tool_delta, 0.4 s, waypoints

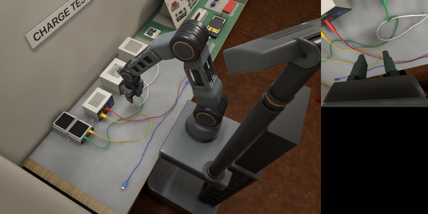R -94 927 623, -1 100 0, 65 0 76, 40. Base. Camera 1050, 3 85 52, 100 -4 0

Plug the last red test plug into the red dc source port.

R480633501499500554500 B500500500
